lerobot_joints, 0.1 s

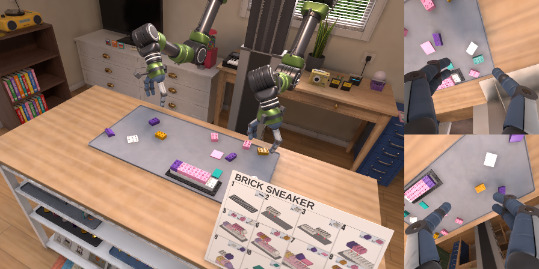R joints 9 27 94 37 -104 123, 608 -244 1121, -1 -2 -100, -45 -89 2, 76, tips 0 -47 145, 12 46 146, -12 46 146. L joints -8 23 92 -37 -99 -120, 599 208 1074, -1 -1 -100, 44 90 -2, 77, tips 0 48 145, 12 -46 147, -12 -46 147. Torso joints 771. Base. Camera 1371 286 1662, -73 -30 -61, -43 90 8
{"right_j1.pos": 8.9, "right_j2.pos": 27.0, "right_j3.pos": 93.5, "right_j4.pos": 37.5, "right_j5.pos": -103.7, "right_j6.pos": 122.9, "right_grip.pos": 60, "right_thumb_x.pos": 0.0, "right_thumb_y.pos": -47.3, "right_thumb_z.pos": 145.1, "right_index_x.pos": 11.5, "right_index_y.pos": 46.1, "right_index_z.pos": 146.4, "right_middle_x.pos": -11.5, "right_middle_y.pos": 46.0, "right_middle_z.pos": 146.4, "left_j1.pos": -8.2, "left_j2.pos": 23.0, "left_j3.pos": 91.5, "left_j4.pos": -37.3, "left_j5.pos": -99.0, "left_j6.pos": -119.5, "left_grip.pos": 61, "left_thumb_x.pos": 0.0, "left_thumb_y.pos": 47.5, "left_thumb_z.pos": 145.4, "left_index_x.pos": 11.5, "left_index_y.pos": -46.3, "left_index_z.pos": 146.9, "left_middle_x.pos": -11.5, "left_middle_y.pos": -46.1, "left_middle_z.pos": 146.6, "t1.pos": 771.3, "forward.pos": 0.0, "left.pos": 0.0, "turn_left.pos": 0.0}

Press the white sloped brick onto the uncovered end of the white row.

{"right_j1.pos": 8.9, "right_j2.pos": 27.0, "right_j3.pos": 93.7, "right_j4.pos": 37.5, "right_j5.pos": -103.8, "right_j6.pos": 123.0, "right_grip.pos": 61, "right_thumb_x.pos": 0.0, "right_thumb_y.pos": -47.6, "right_thumb_z.pos": 145.1, "right_index_x.pos": 11.5, "right_index_y.pos": 46.6, "right_index_z.pos": 146.4, "right_middle_x.pos": -11.5, "right_middle_y.pos": 46.8, "right_middle_z.pos": 146.2, "left_j1.pos": -8.5, "left_j2.pos": 23.4, "left_j3.pos": 88.5, "left_j4.pos": -38.8, "left_j5.pos": -100.4, "left_j6.pos": -113.3, "left_grip.pos": 61, "left_thumb_x.pos": 0.0, "left_thumb_y.pos": 47.6, "left_thumb_z.pos": 144.8, "left_index_x.pos": 11.5, "left_index_y.pos": -46.6, "left_index_z.pos": 146.9, "left_middle_x.pos": -11.5, "left_middle_y.pos": -46.6, "left_middle_z.pos": 146.9, "t1.pos": 771.3, "forward.pos": 0.0, "left.pos": 0.1, "turn_left.pos": 0.0}
